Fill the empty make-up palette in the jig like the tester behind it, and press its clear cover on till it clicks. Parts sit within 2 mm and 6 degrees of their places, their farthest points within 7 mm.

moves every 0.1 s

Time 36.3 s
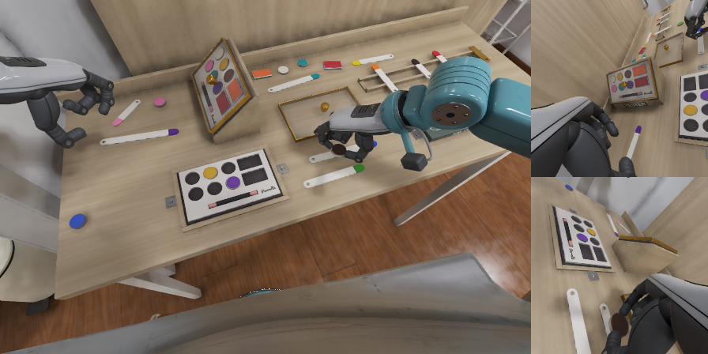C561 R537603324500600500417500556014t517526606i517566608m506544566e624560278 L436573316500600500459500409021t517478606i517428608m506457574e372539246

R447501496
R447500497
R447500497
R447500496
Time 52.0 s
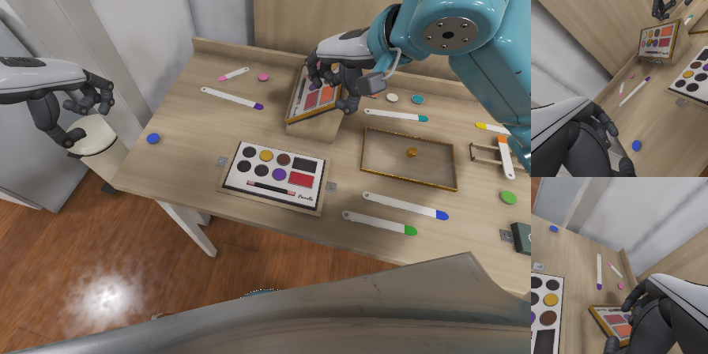C561 R532574334503600502445500583024t516520607i517575608m506544574e603566299 L436573316500600500459500409021t517478606i517428608m506457574e372539246

R543479523501492499500
R545488524501492499500
R546497525501491498500
R545509525501491498500e521497477
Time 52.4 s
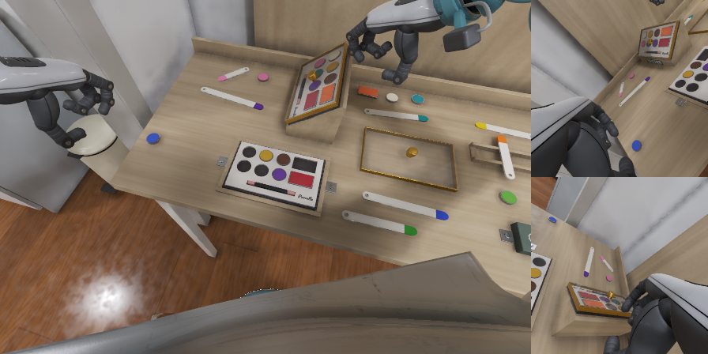C561 R551570345504600504435500576024t516520607i517575608m506544574e616558291 L436573316500600500459500409021t517478606i517428608m506457574e372539246

R544518524501492498500e517501477
R542525523501492499500
R541527522502492499500
R540529522502493498500
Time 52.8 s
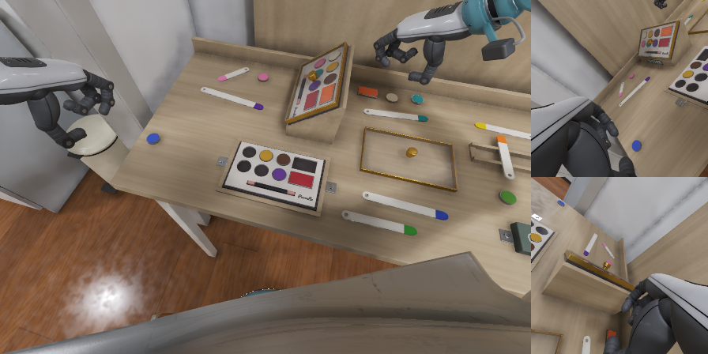C561 R569581354505600506426499567024t516520607i517575608m506544574e622558282 L436573316500600500459500409021t517478606i517428608m506457574e372539246

R540529522501493498500
R540529522501493498500
R540530521502492499500
R540530521502492499500
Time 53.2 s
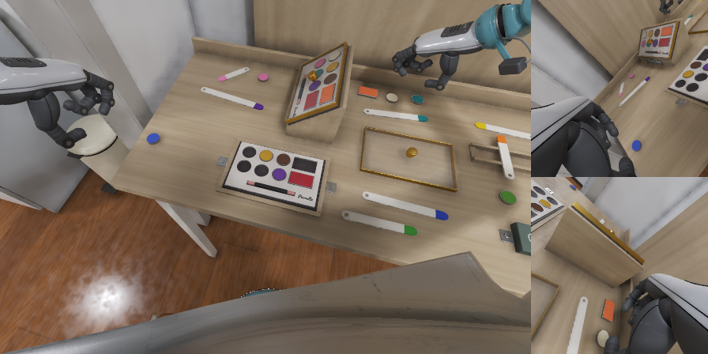C561 R586593363505600508419499559024t516520607i517575608m506544574e623560280 L436573316500600500459500409021t517478606i517428608m506457574e372539246

R539530521502493498500
R534530519501494498500
R528529516501494498500
R519524510
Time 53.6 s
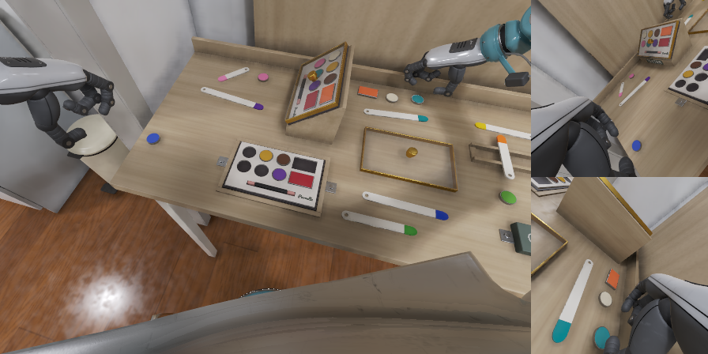C561 R599605371506599510414500551024t516520607i517575608m506544574e618563285 L436573316500600500459500409021t517478606i517428608m506457574e372539246

R509519504501498499500
R503511501
hold
hold
hold
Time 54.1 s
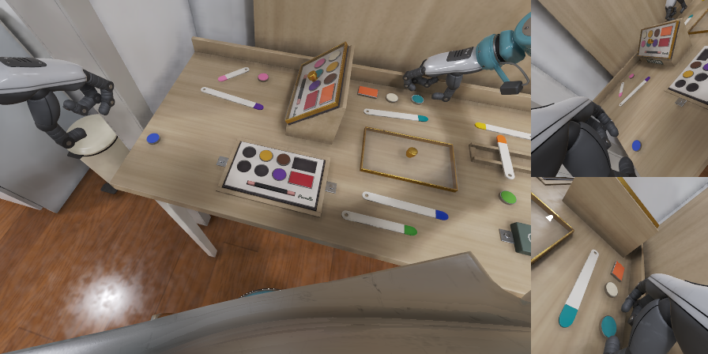C561 R601609371506599511414500550024t516520607i517575608m506544574e616565287 L436573316500600500459500409021t517478606i517428608m506457574e372539246

R498505501
R497510502499500499500
R498513502
R499511501t500502500i500497500
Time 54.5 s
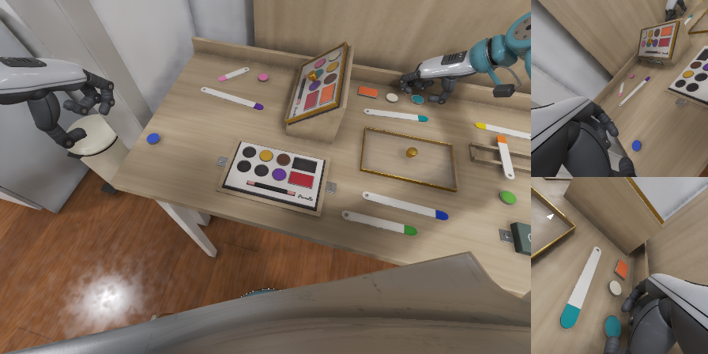C561 R600613372507599510414501550024t516520607i517575608m506544574e615566287 L436573316500600500459500409021t517478606i517428608m506457574e372539246

R500509500t501504500i501495500
R500507500
R500504500i500495500
Rt500502500i500495500
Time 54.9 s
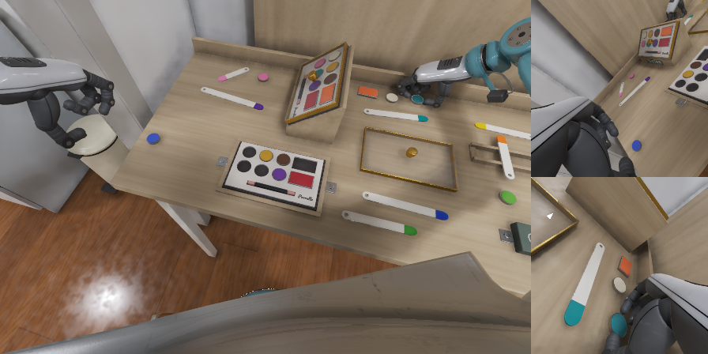C561 R600615372507599510414501550018t517523607i517570607m506544574e614567288 L436573316500600500459500409021t517478606i517428608m506457574e372539247

Rt500502500
Rt500503500i500496501
Rt500499499i500499500
Rt500501499i500498499m500500499
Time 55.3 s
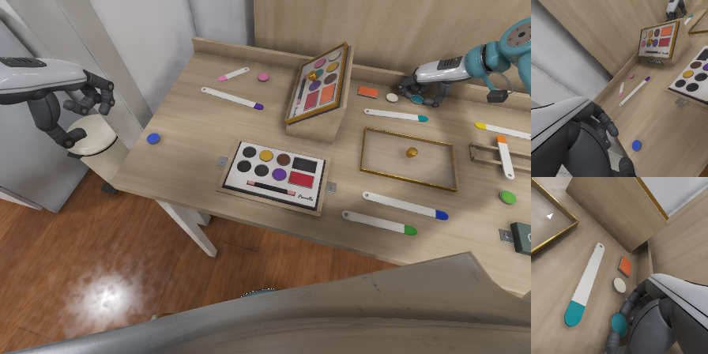C561 R600615372507599510414500550015t517525607i517567608m506544574e614567288 L436573316500600500459500409021t517478606i517428608m506457574e372539247

R501501499t501503498i501496498m500500497
R500495499t501505499
R499486499t501505499i501495499m500500497
R495475498500501500500t500505499i501494499m500500497
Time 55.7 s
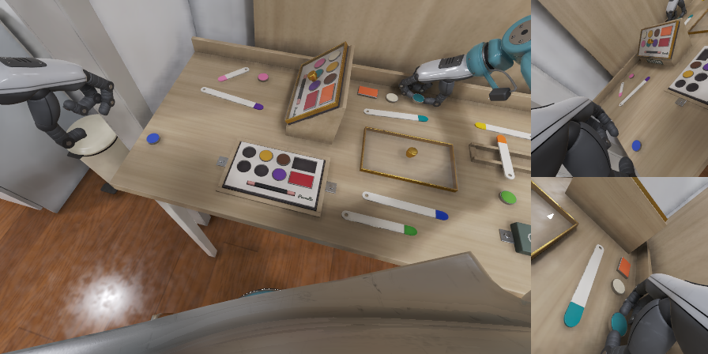C561 R600613372507599510414501550014t518526606i518566607m506544571e615566287 L436573316500600500459500409021t517478606i517428608m506457574e372539246

R489467494500502500500m500500497
R478463488500503500500m500500497
R468462482500503501500m500500497
R461464479500504501500
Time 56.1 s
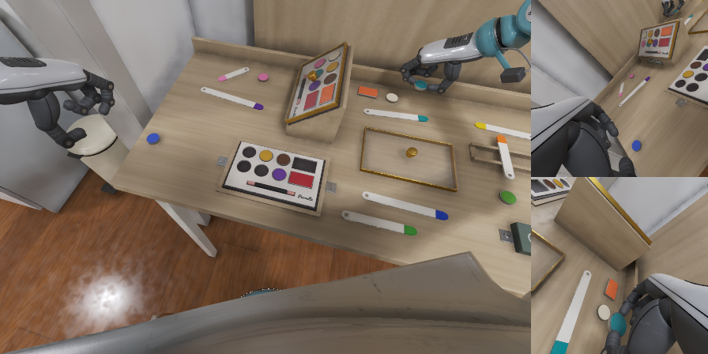C561 R591598367507599510416501554014t518526607i518566608m506544567e620562283 L436573316500600500459500409021t517478606i517428608m506457574e372539246

R458467478500505501500m500500497
R456469477500505500500
R456470477500504500500
R456469477500504501500m500501498
